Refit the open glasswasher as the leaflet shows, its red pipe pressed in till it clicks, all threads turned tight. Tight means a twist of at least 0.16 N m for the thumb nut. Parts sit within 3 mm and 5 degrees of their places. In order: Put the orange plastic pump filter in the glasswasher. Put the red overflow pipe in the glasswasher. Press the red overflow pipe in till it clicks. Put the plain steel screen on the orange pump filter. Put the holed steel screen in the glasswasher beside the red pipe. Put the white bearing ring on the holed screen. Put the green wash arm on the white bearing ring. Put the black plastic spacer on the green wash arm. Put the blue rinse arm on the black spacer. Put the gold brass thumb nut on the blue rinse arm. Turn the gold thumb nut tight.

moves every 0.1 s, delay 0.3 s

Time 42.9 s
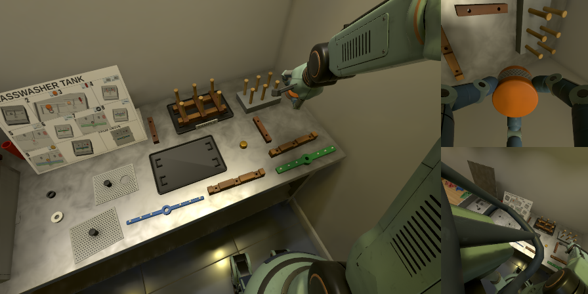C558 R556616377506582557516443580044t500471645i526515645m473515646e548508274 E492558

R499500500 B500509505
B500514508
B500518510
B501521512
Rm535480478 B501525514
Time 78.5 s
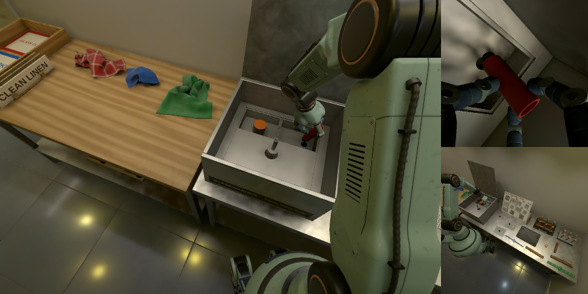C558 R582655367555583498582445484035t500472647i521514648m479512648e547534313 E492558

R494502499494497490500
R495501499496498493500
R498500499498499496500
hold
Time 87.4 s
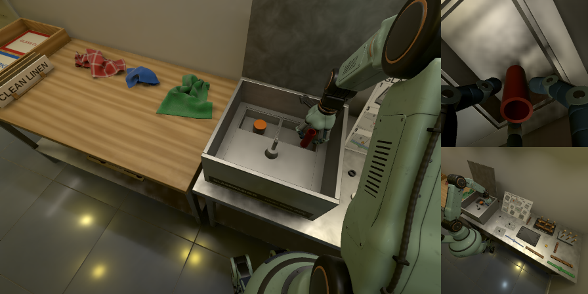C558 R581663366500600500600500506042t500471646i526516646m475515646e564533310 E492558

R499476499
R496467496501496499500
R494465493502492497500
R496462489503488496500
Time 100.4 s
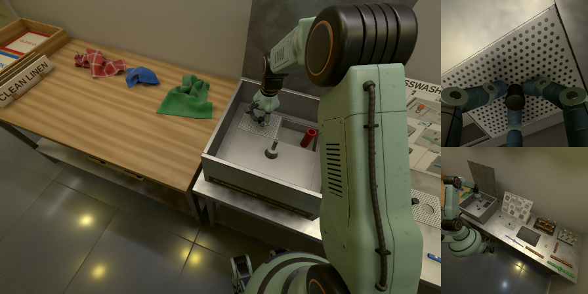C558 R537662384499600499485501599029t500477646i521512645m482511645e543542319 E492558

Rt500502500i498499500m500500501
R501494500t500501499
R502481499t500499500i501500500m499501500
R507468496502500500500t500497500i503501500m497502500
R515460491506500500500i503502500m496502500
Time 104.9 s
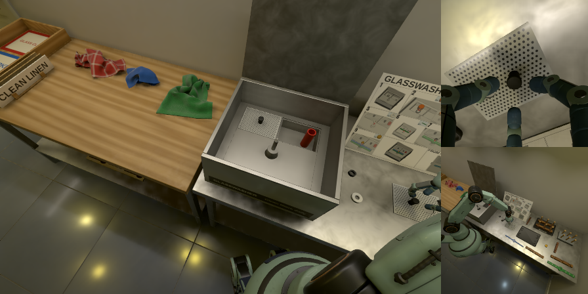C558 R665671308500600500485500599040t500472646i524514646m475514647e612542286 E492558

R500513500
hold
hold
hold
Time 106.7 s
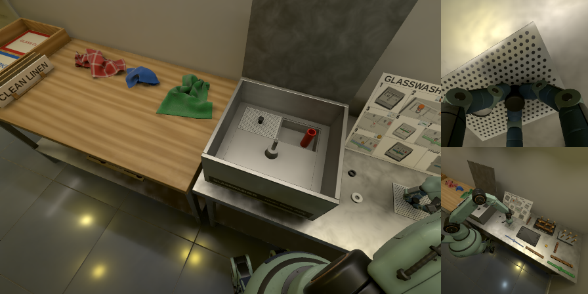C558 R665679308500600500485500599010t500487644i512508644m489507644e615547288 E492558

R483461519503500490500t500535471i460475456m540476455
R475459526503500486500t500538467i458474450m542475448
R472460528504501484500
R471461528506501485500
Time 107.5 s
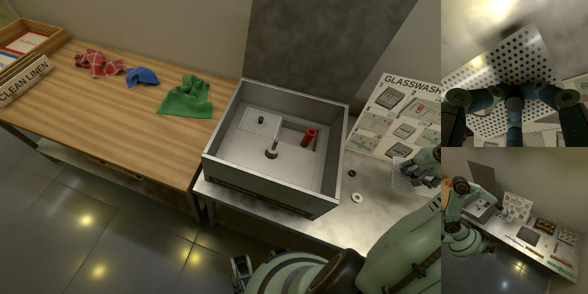C558 R650649325530595511486493599010t500487644i512507644m489507644e585522286 E492558

R469461523509499497500
R468461522509499497500
R467461521510499498500
R465462520510498499500
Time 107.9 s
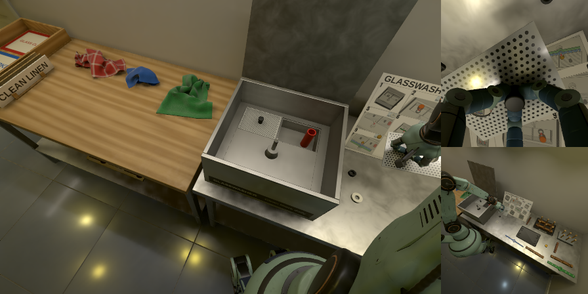C558 R636632336539588526483479596010t500487644i512507644m489506644e569512278 E492558

R465463520510498499500
R462469520509498501500
R458480522505497505500
R456492523499497509500
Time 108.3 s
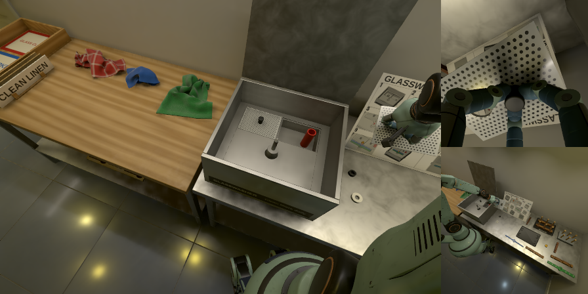C558 R622615345541582540481465592010t500487644i512507644m489506644e556506267 E492558

R456502523492498513500
R456508523488498514500
R455510523486497514500
R456513522485498513500
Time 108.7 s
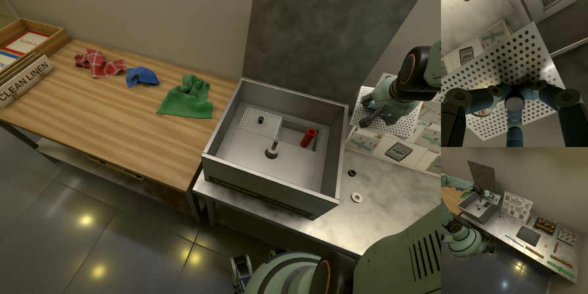C558 R603610355530587540482464592010t500487644i512507644m489506644e552505265 E492558

R459517522485498513500
R462526524485498512500
R468536523486499510500
R475544520489499507500
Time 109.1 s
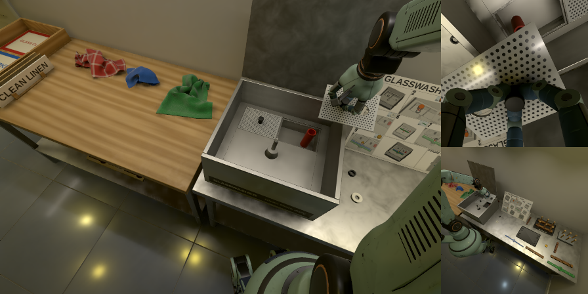C558 R583615363512597520485482597010t500487644i512507644m489506644e554510278 E492558

R482548515492500504500
R488544509495500502500
R494535505497500501500
R498521502
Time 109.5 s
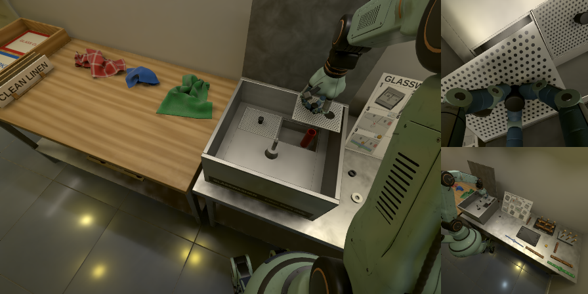C558 R571634371501600503486498599010t500487644i512507644m489507644e556521298 E492558

R500509500
Ri459473451
hold
R500499500
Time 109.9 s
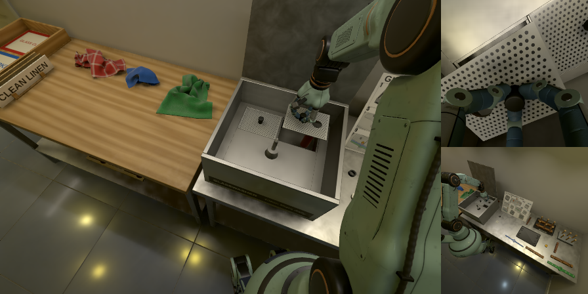C558 R570644373501600500486500599010t500487644i512507644m489507644e556527305 E492558

R499503499
R497510497499501500500
R497515498499501501500
R498517500498501502500
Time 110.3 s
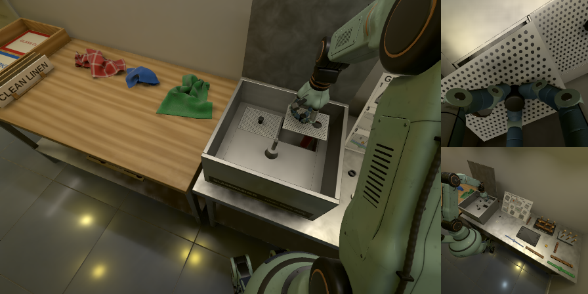C558 R570645372501600500486500599010t500487644i512507644m490506644e556527305 E492558

R500518500498500503500
R500520500498500503500
R500520500499500502500
R500518500500500501500
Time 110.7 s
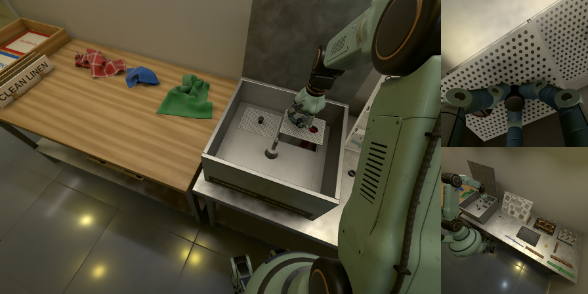C558 R569652372498600497487503599010t500487644i512507644m490506644e557531309 E492558

R500513500
R500506500m541474449
R501501501
R503500501
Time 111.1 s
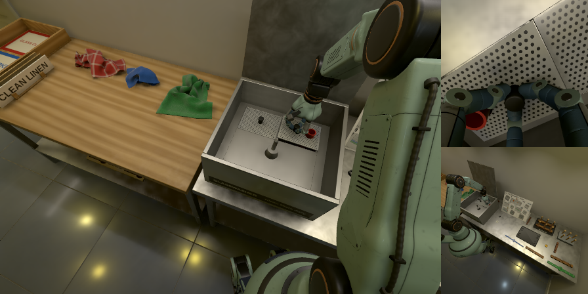C558 R569660371496600496487503599010t500487644i512507644m490506644e559535313 E492558

R503503501501500499500
R501507500503500496500
R499507499503500495500
R499505500m541475451
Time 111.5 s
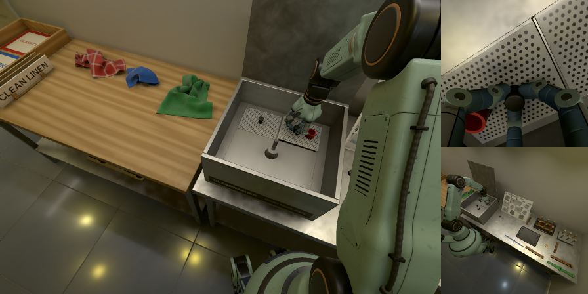C558 R569661372497600497487503599010t500487644i512507644m489506644e559536313 E492558

hold
R500504500
hold
R500503499
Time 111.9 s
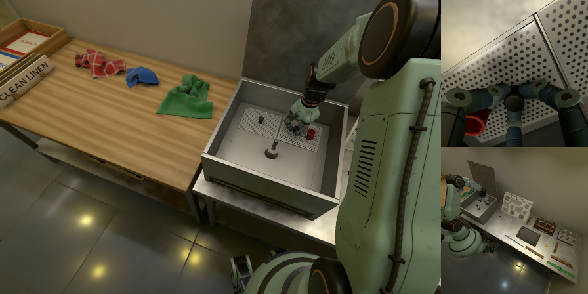C558 R569662372501600500487500599010t500486644i512507644m490506643e558535313 E492558

R499502498
R499502497
R499502497t500539466m541475451
hold
R500503500
R501504500
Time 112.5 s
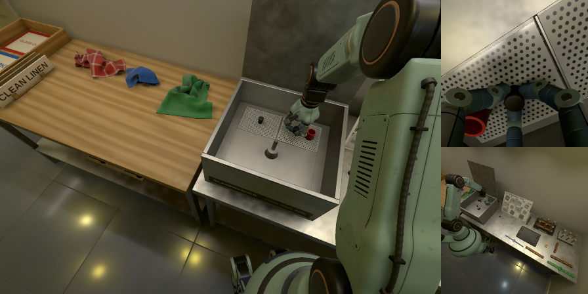C558 R569662371501600500487500599010t500487644i512507644m490506644e557534312 E492558

hold
hold
R501500500t500522486i475483480m525484480
R500499500t500501500i499500500m501500500
Rt500498500i501501500m499501500
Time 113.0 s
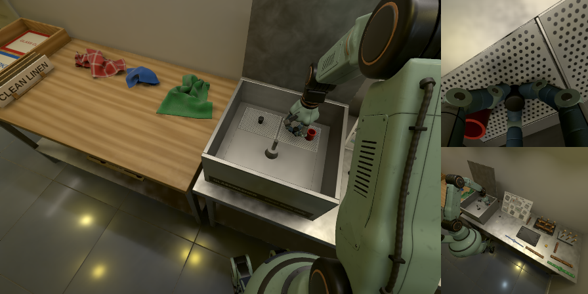C558 R569662371501600500487501599010t500487644i512507644m490506644e557535313 E492558

Rt500496500i503502500m497502500
Rt500493500i506503500m493504500
Rt500491501i507504501m491505501
Ri506503502m492504502
Rt500497501
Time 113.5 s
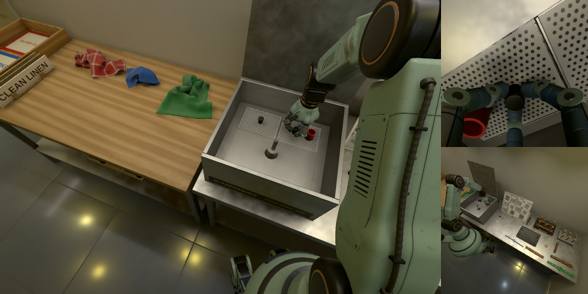C558 R569662371501600500487500599017t500483645i515509644m487508645e557535313 E492558

R500498500t500493501i507504501m493504501
R501487500t500491501i509506501m491505501
R502474497501500499500i508505500
R508464489505499498500
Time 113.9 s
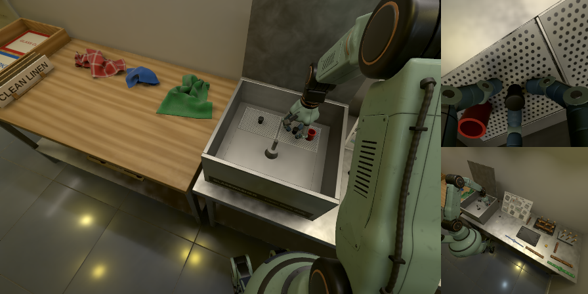C558 R569662371501600500487500599033t500475646i521512646m479512646e557535313 E492558

R515459481509499498500t500498500m498501500
R519459475511499496500
R521460472511499494500
R522462470512499492500
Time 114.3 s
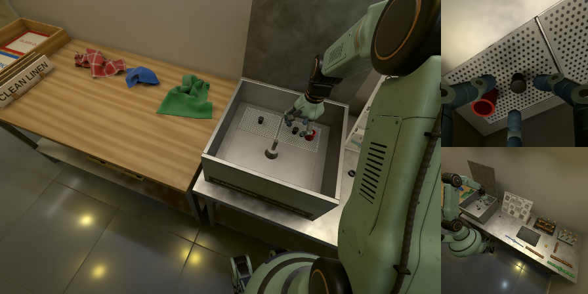C558 R572650368503600505486495599052t500466647i529517646m471517647e557523301 E492558

R524465469512499491500
R525471467512499490500
R527478466512499490500
R529487464507500490500
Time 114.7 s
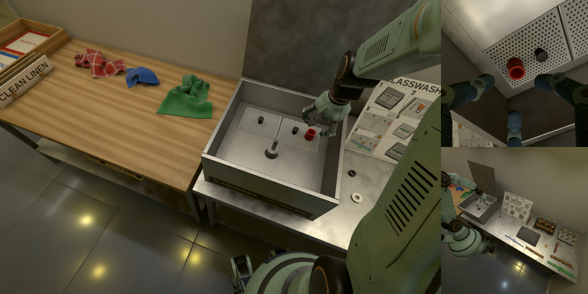C558 R581632357512596524483478596053t500465647i530518646m470517647e554510278 E492558

R531496463500500492500
R530504467492499496500
R528509470485499501500
R528517471482499505500
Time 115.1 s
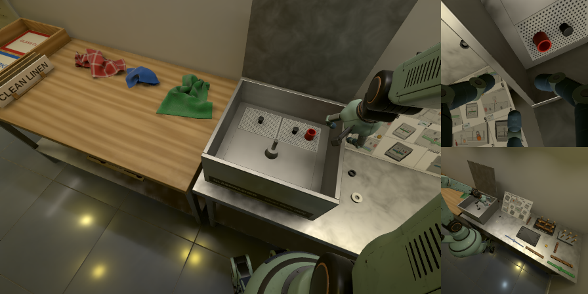C558 R594623342524590537478468592053t500465647i530518646m470517647e551505263 E492558

R527525471484499507500
R524535475487498509500
R520542479491498509500
R517546482493498508500
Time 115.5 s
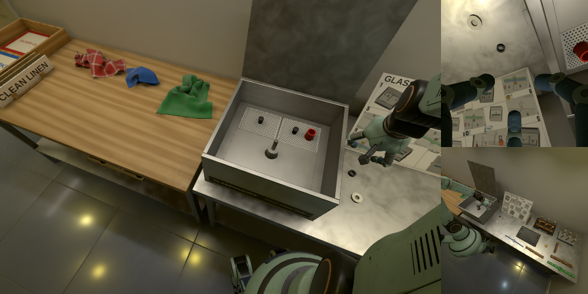C558 R606629328521596519477486596053t500465647i530518646m470517647e557506268 E492558

R516548483494498508500
R514547486496499507500
R512545488497500505500
R508536491497500503500
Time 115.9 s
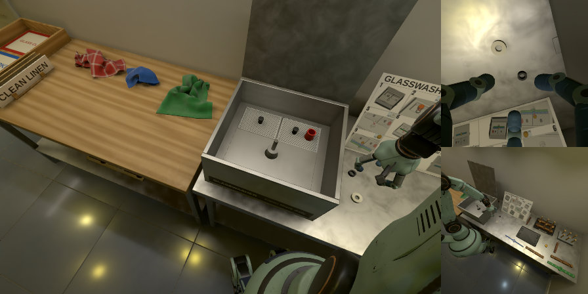C558 R614648318508600506475496597053t500465647i530518646m470517647e574515282 E492558

R505526495498499502500
R502514498
R500504499
hold
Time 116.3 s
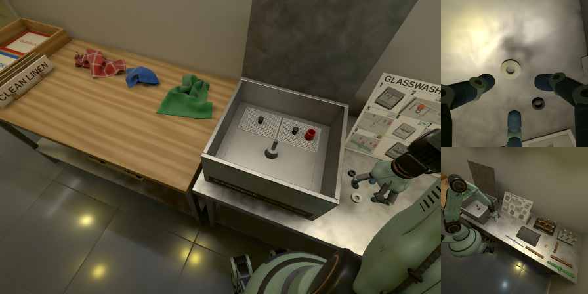C558 R618666313500600501474499597053t500465647i530518646m470517647e586525291 E492558

hold
R501513500499501500500
R501525500
R500528500
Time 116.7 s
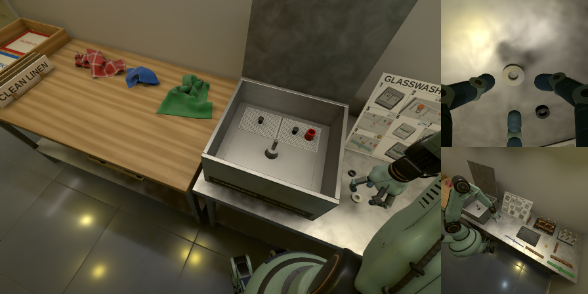C558 R619668312500600501473499596053t500465647i530518646m470517647e587526291 E492558

R500523500500500499500
R500518499
R500513500
hold
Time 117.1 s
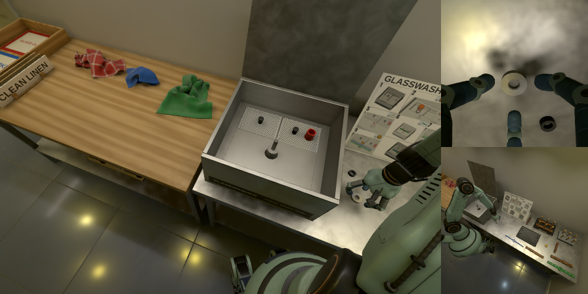C558 R619678312500600499474500597053t500465647i530518646m470517647e592533297 E492558

R500507500i500500501
hold
hold
R500504500t500511500i491495501m509495501
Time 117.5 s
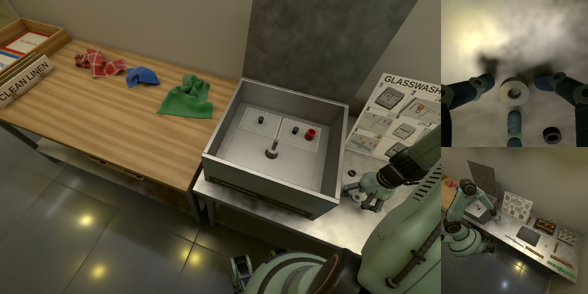C558 R619680312501600500474501597053t500465646i530518646m471517646e593535298 E492558

R500502500
R499502500t500512500i490494500m510494500
R499502499t500505500i495497500m505497500
Rt500503500i496497500m504497500
Rt500502499i497498499m504498499
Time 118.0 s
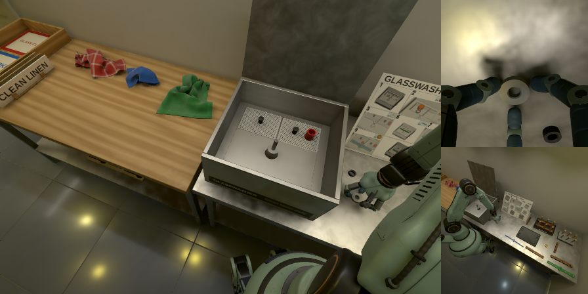C558 R619680312501600500474500597035t500476646i523513647m477513647e593534298 E492558

Rt500506497i491495496m509495496
Rt500510495i487492493m514492493
Rt500511496i487492494
Rt500510496
R499499500
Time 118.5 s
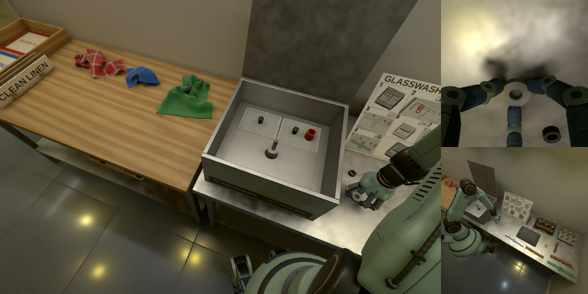C558 R619680312501600500474500597031t500478646i521512646m479512646e593535298 E492558

R498488500500500500500
R497473502
R494458505502500498500
R490450508502500497500
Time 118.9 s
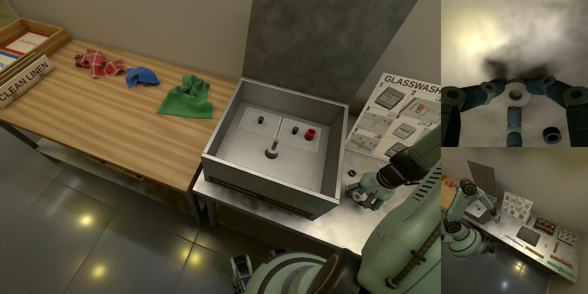C558 R619680312500600500474501597030t500478646i521512646m480511646e592533297 E492558

R487448510502500497500
R486448512503499496500
R485449512503499496500
R482450513503500495500
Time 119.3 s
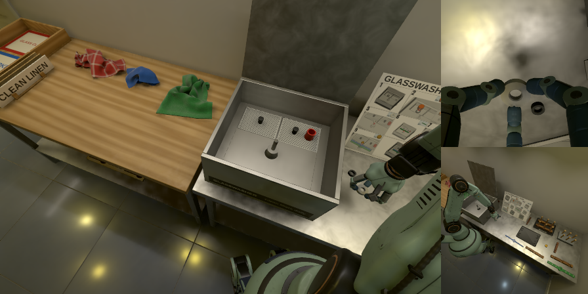C558 R616661315504600502474499597030t500478646i521512646m480511646e578519287 E492558

R477453516505500494500
R472458520507500493500
R466468523509500493500
R460478525511499494500
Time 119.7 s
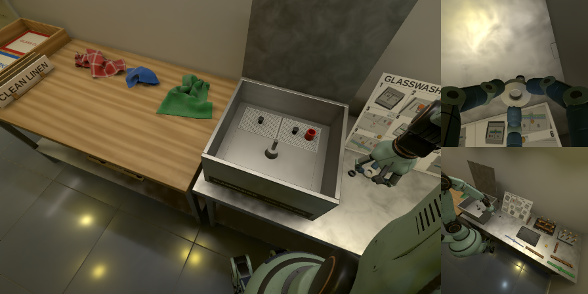C558 R608638321512599508473495596030t500478646i521512646m480511646e561508272 E492558

R456488526513499498500
R452495525512498502500
R450500524504498506500
R449501523495498510500
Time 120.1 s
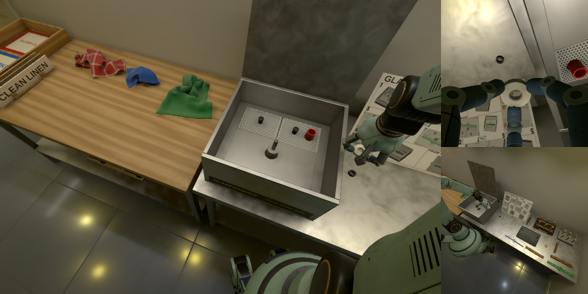C558 R593625332521595523471484594030t500478646i521512646m480511646e550504261 E492558

R448502521489497511500
R447503519487497511500
R447504516486498509500
R450506513486499507500
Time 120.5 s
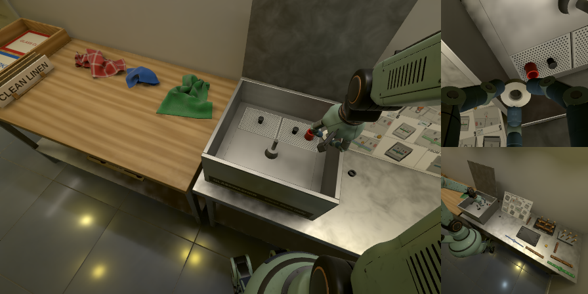C558 R571625342512596524471480593030t500478646i521512646m480511646e549505265 E492558

R461510509489499504500
R474513505492499502500
R487509502
hold
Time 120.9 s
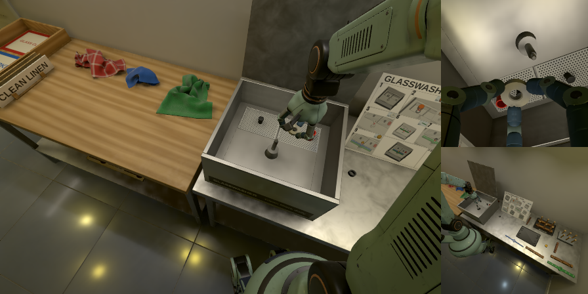C558 R548627348502600505470496595030t500478646i521512646m480511646e547509277 E492558

hold
R500500499500500501500
hold
hold
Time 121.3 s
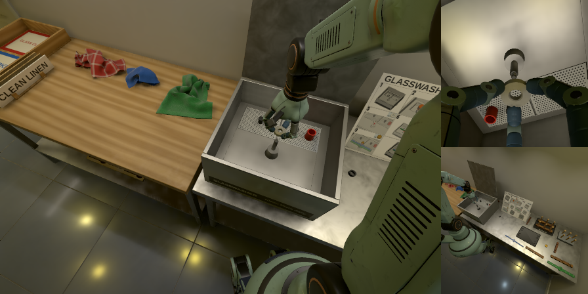C558 R543630348501600500469500595030t500478646i521512646m480511646e546511281 E492558

R501508499
R501517499
R501522499
R500523500
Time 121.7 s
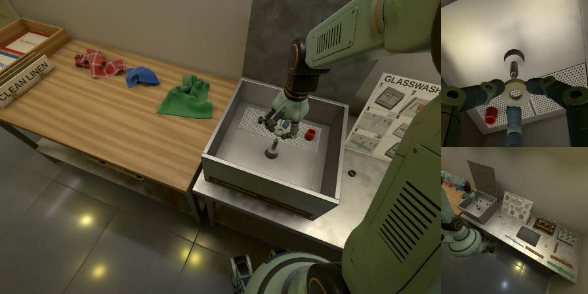C558 R543630348500600500469500595030t500478646i521512646m480511646e546511281 E492558

R500524500
R500524500
R500524500
R500525501
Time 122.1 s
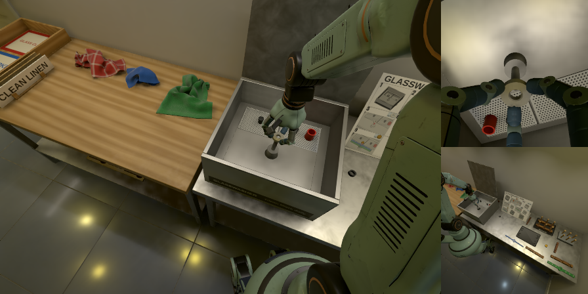C558 R544640348500600500469500595030t500478646i521512646m480511646e546514288 E492558

R500524501
R500519501
R501511501
hold
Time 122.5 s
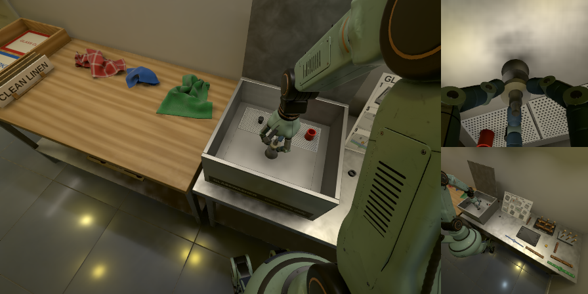C558 R544650348500600500469500595030t500478646i521512646m480511646e546519295 E492558

Rm511494496
hold
R500502500t500508497i490495496m508496497
R500501500t500503499i497498499m503498499
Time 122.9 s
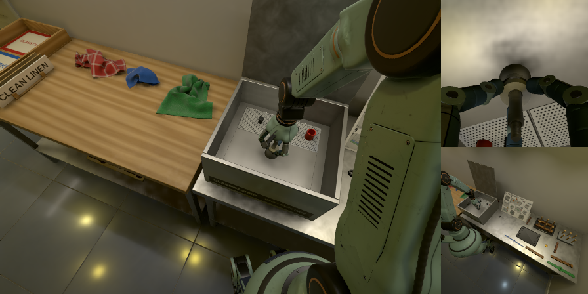C558 R544654348500600500469500595030t500478646i522512646m480511646e546520297 E492558

Rt500499500i501500500m499500500
Rt500497500i503501500m498501500
Rt500495500i504502500m496503500
R500500500t500490500i507505500m492505500
R500499500t500492500i505504500
Rt500497500i501502500m497502500
R501490500t500490500i508505500m491506500
